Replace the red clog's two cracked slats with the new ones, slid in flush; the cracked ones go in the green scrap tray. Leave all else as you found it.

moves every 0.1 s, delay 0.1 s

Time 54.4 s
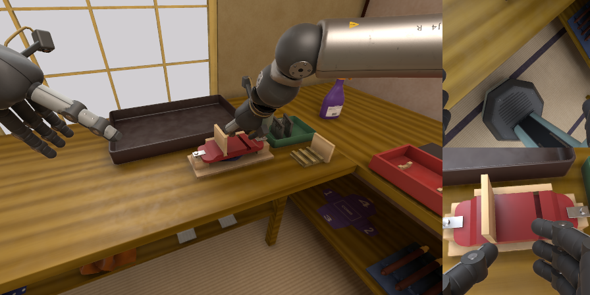C535 R517579381480578559593497536034t500472645i523524647m500524647r477524647e598509308 L445545321542589520587467464126t500576645i523426647m500426647r477426647e382497237

R550504506500499501500t500501500e538525483
R550504506e535525481
R550504506e532525481
R550505506500499500500
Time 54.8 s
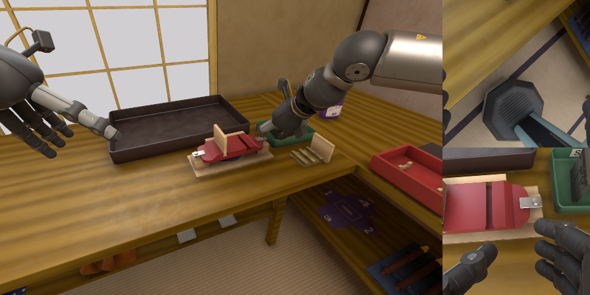C535 R540581384478578559593498538035t500472645i523526647m500526647r477526647e616521299 L445545321542589520587467464126t500576645i523426647m500426647r477426647e381497237

R551505506
R548504506500500501500
R547504507500500501500
R546506510
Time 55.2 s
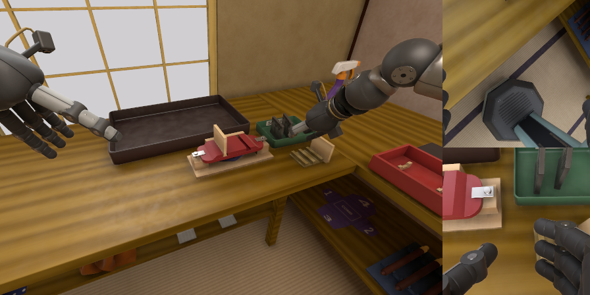C535 R561584387476577559592499539035t500472645i523526647m500526647r477526647e628532290 L445546321542589520587467464126t500576645i523426647m500426647r477426647e381498237

R542505512500499500500
R540506514e505513496
R535505514
R527505511
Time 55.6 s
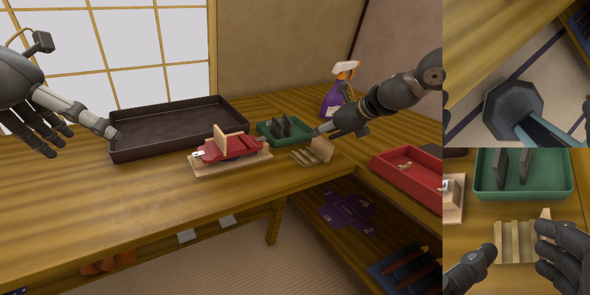C535 R580586393475577558592500540035t500472645i523526647m500526647r477526647e632540286 L445545321542589520587467464126t500576645i523426647m500426647r477426647e381498237

R517502507
R508500503
R501499500
hold
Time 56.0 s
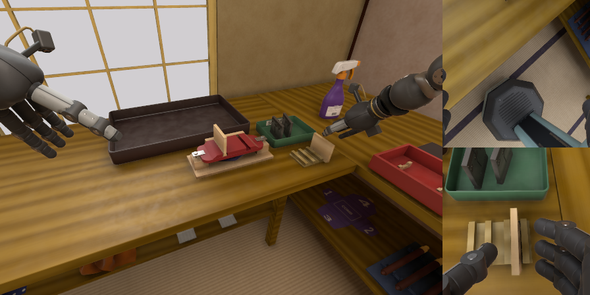C535 R589588397475577558592500540036t500472645i523526647m500526647r477526647e632541285 L445545321541589520587467464126t500576645i523426647m500426647r477426647e381497237

hold
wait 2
R498498498
hold
hold
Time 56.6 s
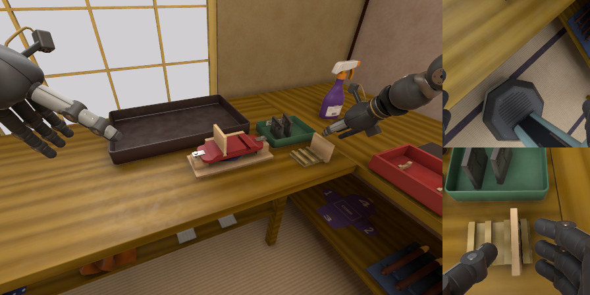C535 R589588397475577559592499540036t500472645i523526647m500526647r477526647e633541285 L445545321541589520587467464126t500576645i523426647m500426647r477426647e381497237

hold
R499508499t500504500i500496500m500496500r500496500
R499519498500501501500t500506500i500494500m500494500r500495500
R499527498r500495500
R499529498t500506500i500494500m500494500r500495500
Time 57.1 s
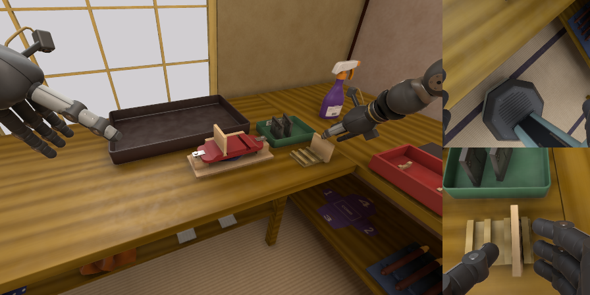C535 R589593397475577559592500539030t500475645i523523647m500523647r477523647e633542285 L445545321542589520587467464126t500576645i523426647m500426647r477426647e381497237

R499525498500500500500t500505500i500494500m500494500r500495500
R500519498t500505500i500494500m500494500r500495500
R500509498t500505500i500494500m500494500r500495500
Rt500505500i500494500m500494500r500495500
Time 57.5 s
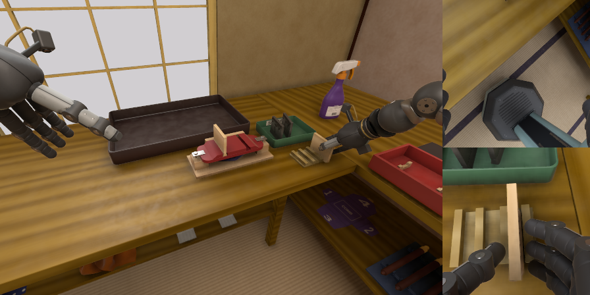C535 R588604396475577558592501539018t500481645i523516647m500516647r477517647e634545285 L445545321541589520587467464126t500576645i523426647m500426647r477426647e381497237

Rt500505500i500494500m500494500r500495500
R499498499t500505500i500494500m500494500r500494500
Rt500505500i500494500m500494500r500494500
Rt500500499i500498499m500499499r500494499
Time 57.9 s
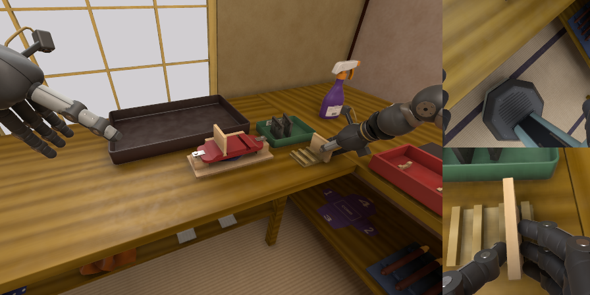C535 R589605396475577559592501539007t500485645i523510647m500510647r477512647e634546284 L445545321541589520587467464126t500576645i523426647m500426647r477426647e381497237

Rt500506497i500497498m500496498r500497498
Rt500515493i500493496m500492496r500494497
Rt500524489i500488495m500488495r500491496
Rt500524487m500487494r500489495
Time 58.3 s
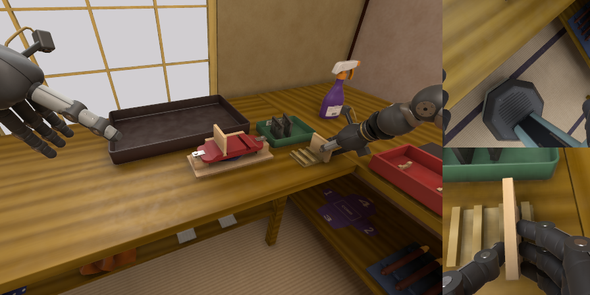C535 R589605396475577558592501539005t500486645i523509647m500509647r477509646e634546285 L445545321541589520587467464126t500576645i523426647m500426647r477426647e381497237

Rt500523488i500487495
R499497498i500487494
R499491498
R499483497
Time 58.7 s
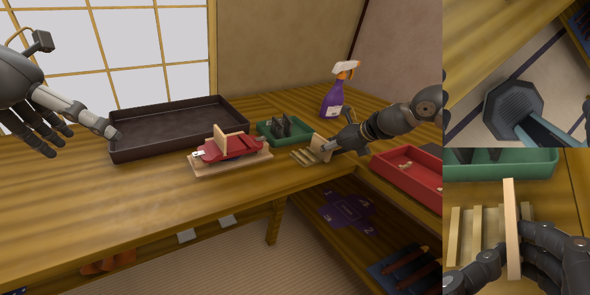C535 R589605396475577558592501539004t500487645i523509647m500509647r477509646e634546284 L445545321541589520587467464126t500576645i523426647m500426647r477426647e381497237

R496472494
R490466489
R474475483500501499500e498493502
R458488479e496493506
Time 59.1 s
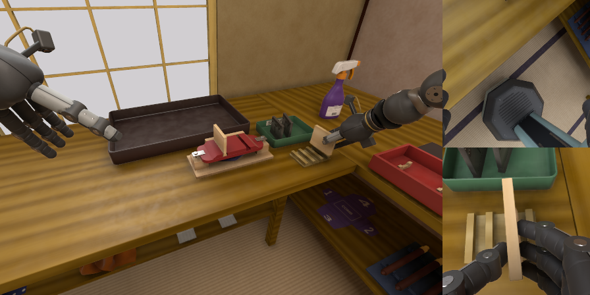C535 R587594394475577559592501539004t500487645i523508647m500509647r477509646e634544284 L445545321541589520587467464126t500576645i523426647m500426647r477426647e381497237

R451496477500501499500
R450497478
R450498478501500499500
R449498477501501499500
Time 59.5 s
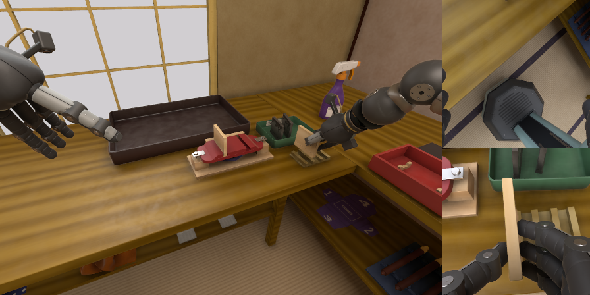C535 R567591385477577559593499537004t500487645i523508647m500509647r477509646e632540286 L445546321541589520587467464126t500576645i523426647m500426647r477426647e381498237

R450498478500501499500e479475521
R451498480
R454500485500500500500
R461500491
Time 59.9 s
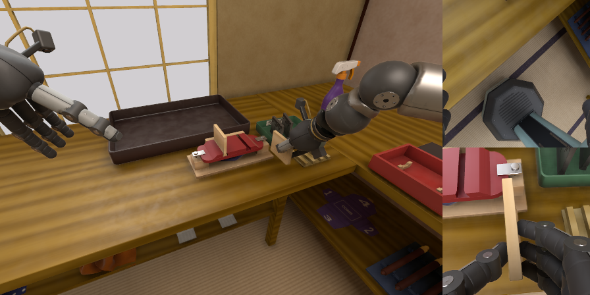C535 R545591375479578560593497536004t500487645i523508647m500509647r477509646e623528295 L445545321541589520587467464126t500576645i523426647m500426647r477426647e381497237

R468501494
R479501498
R490500499
R497499499
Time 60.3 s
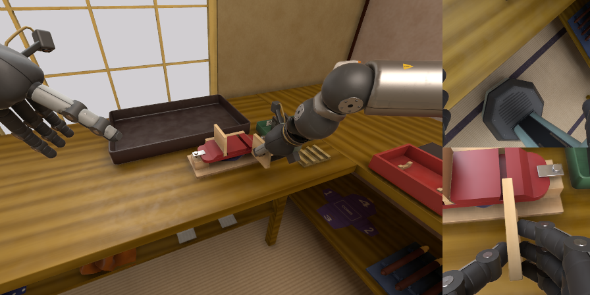C535 R532592373480578560593497536004t500487645i523508647m500509647r477509646e613519302 L445545321542589520587467464126t500576645i523426647m500426647r477426647e382497237

hold
hold
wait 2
R501499499
R502500500
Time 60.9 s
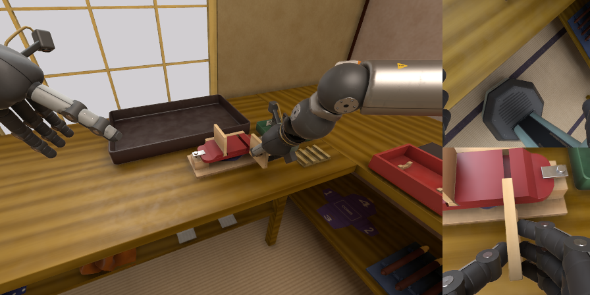C535 R531592373479578560593497536004t500487645i523508647m500509647r477509646e612519302 L445545321542589520587467464126t500576645i523426647m500426647r477426647e381497237

hold
R500499499
hold
hold
R497499502
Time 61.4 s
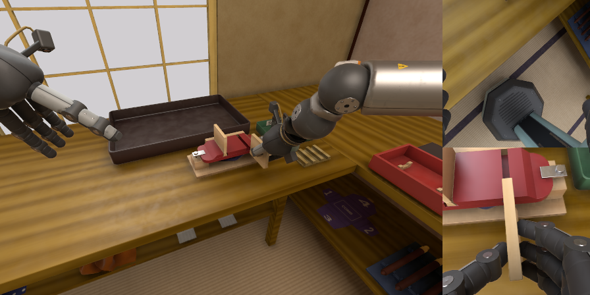C535 R531592373479578560593497536004t500487645i523508647m500509647r477509646e612519302 L445545321542589520587467464126t500576645i523426647m500426647r477426647e381497237

R494499505500501501500
R494499505e494502507
R496499505e496503506
R497500506e496501505
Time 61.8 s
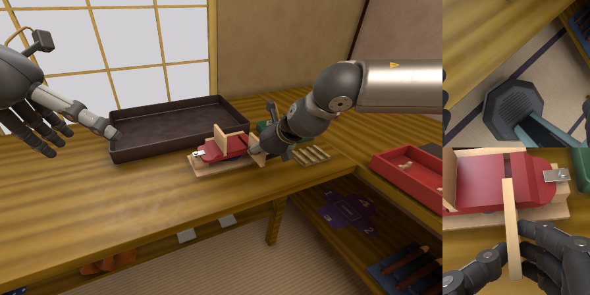C535 R529592375479577560594498535004t500487645i523508647m500509647r477509646e610519304 L445545321542589520587467464126t500576645i523426647m500426647r477426647e381497237

R497500506e495499505
R497501507
R497502507
R498502504
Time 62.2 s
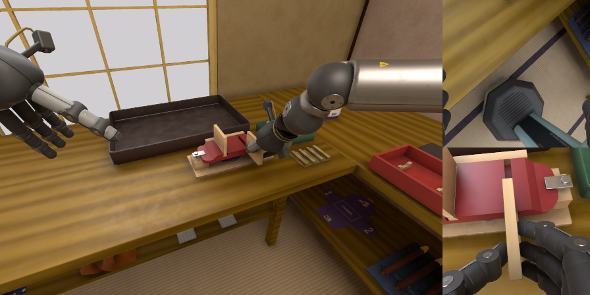C535 R528593378479577560594498535004t500487645i523508647m500509647r477509646e608519306 L445545321541589520587467464126t500576645i523426647m500426647r477426647e381498237

R499501501
hold
hold
R497500504
R495499510500500500500
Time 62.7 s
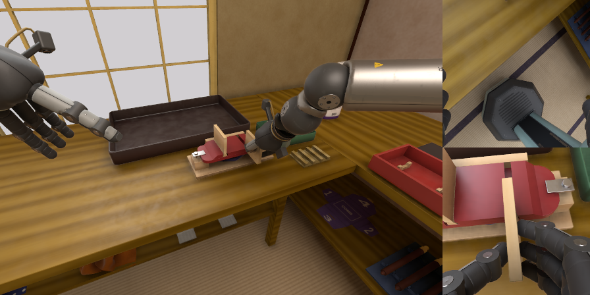C535 R527593379479577560594498535004t500487645i523508647m500509647r477509646e608519307 L445546321542589520587467464126t500576645i523426647m500426647r477426647e381498237

R493499514
R492499516
R492499516
R492499516
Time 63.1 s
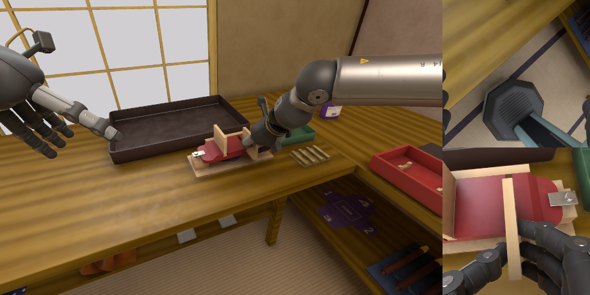C535 R525593385479577560594498535004t500487645i523508647m500509647r477509646e604518309 L445546322542589520587467464126t500576645i523426647m500426647r477426647e381498237

R492499517
R492499517
R493500514e490504508
R494501511
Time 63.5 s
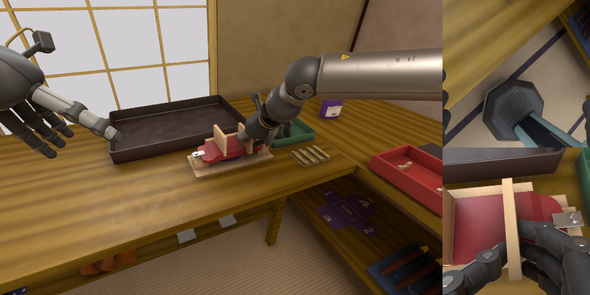C535 R522593393479578560594498535004t500487645i523508647m500509647r477510646e598517313 L445546321541589520587467464126t500576645i523426647m500426647r477426647e381498237

R495501508
R496501506
R497501503
hold
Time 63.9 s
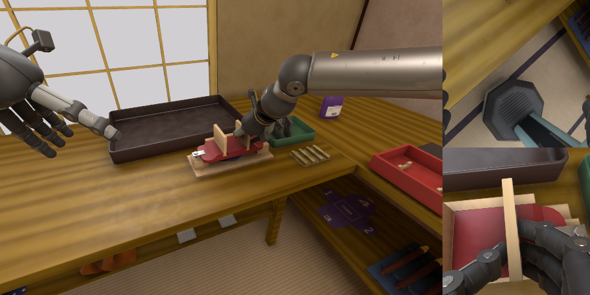C535 R520593396479578560594498535004t500488644i523508647m500509647r477510646e595518315 L445545321541589520587467464126t500576645i523426647m500426647r477426647e381497237

hold
R499500501t500511495i500493497m500493497r500494497
R500499499t500499500i500499500m500499500r500499500
R500499498i500501500m500501500r500501500
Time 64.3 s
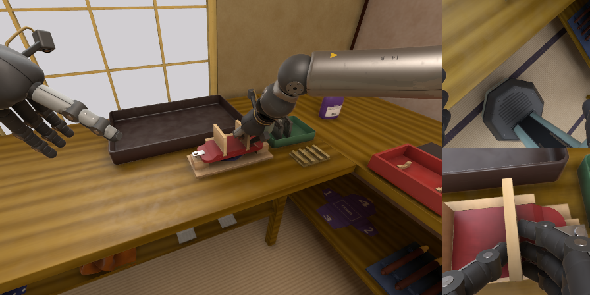C535 R520593397479577560594498535004t500488644i523509647m500509647r477510646e595518315 L445545322542589520587467464126t500576645i523426647m500426647r477426647e381497238

R500497497
R502492494t500500499i500501500m500501500r500501500
R504485490t500499500i500501500m500501500r500501500
R506476484t500495500i500505500m500505500r500505500
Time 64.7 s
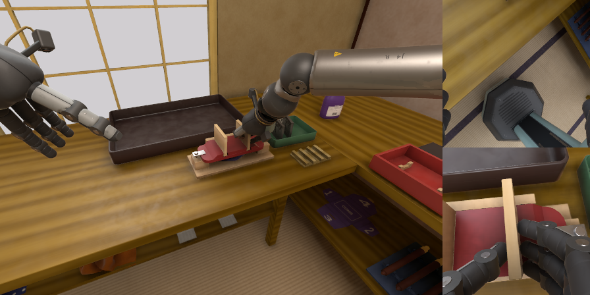C535 R521591395479577560594498535008t500485645i523510647m500511647r477512647e597517313 L445545321542589520587467464126t500576645i523426647m500426647r477426647e381497237

R508470480t500490500i500510499m500509499r500508499
R509468477t500488500i500512500m500512499r500511500e513492486
R509468474t500488500i500513500m500512500r500512500
R510472472t500488500i500513500m500512500r500512500
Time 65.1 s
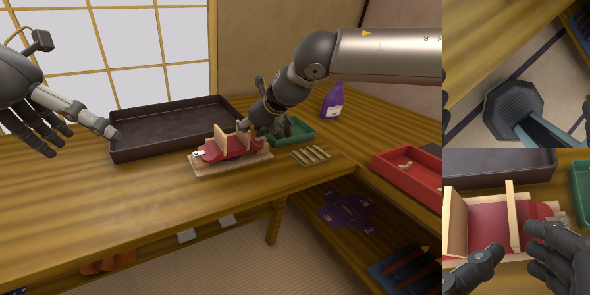C535 R524580388479577560594498535023t500478645i523518646m500519647r477519646e602513307 L445545321542589520587467464126t500576645i523426647m500426647r477426647e381497237

R510477472t500490500i500511500m500511500r500510500
R508483478r500507500
R505489484t500497500m500504500
R502495492
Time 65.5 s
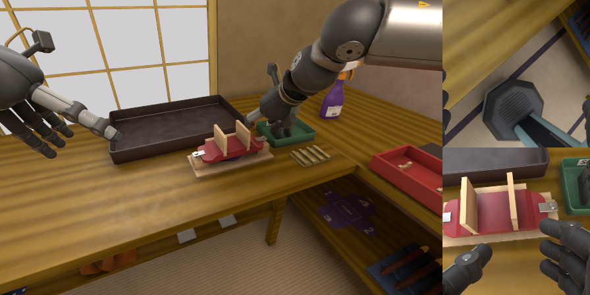C535 R528570377479577560594498535047t500466645i523531647m500532647r477531647e608510300 L445545321542589520587467464126t500576645i523426647m500426647r477426647e381498237

hold
hold
hold
hold
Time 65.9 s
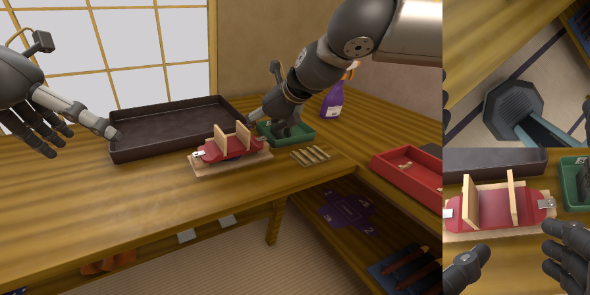C535 R528568375479577560594498535049t500466645i523533647m500533647r477533647e609510298 L445546321542589520587467464126t500576645i523426647m500426647r477426647e381497237

hold
hold
hold
hold
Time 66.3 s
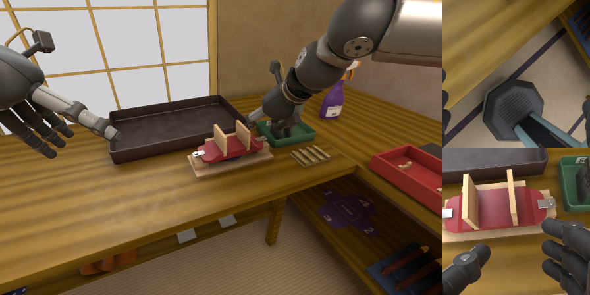C535 R528568375479577560594498535049t500466645i523533647m500533647r477533647e609510298 L445545321542589520587467464126t500576645i523426647m500426647r477426647e381497237

hold
hold
hold
hold
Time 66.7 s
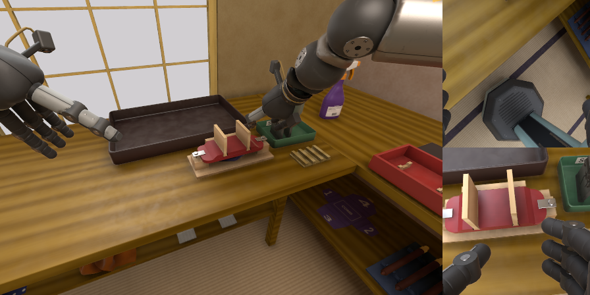C535 R528568375479577560594498535049t500466645i523533647m500533647r477533647e609510298 L445545321542589520587467464126t500576645i523426647m500426647r477426647e381497237

done
